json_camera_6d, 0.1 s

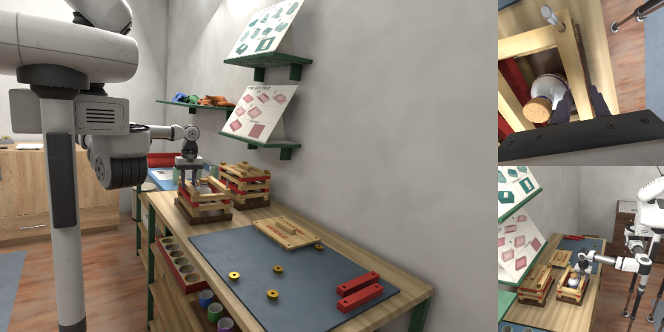R -260 81 1187, -9 97 21, -88 3 -48, 34. Base. Camera 490, 9 -97 -21
{"arm": {"position": [-0.260, 0.081, 1.187], "rotation": [0.472, 0.229, -0.851, -0.877, 0.026, -0.479], "gripper": 0.034}, "base": [0.000, 0.000, 0.000]}

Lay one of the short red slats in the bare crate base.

{"arm": {"position": [-0.260, 0.077, 1.186], "rotation": [0.472, 0.230, -0.851, -0.877, 0.027, -0.479], "gripper": 0.034}, "base": [0.000, 0.000, 0.000]}
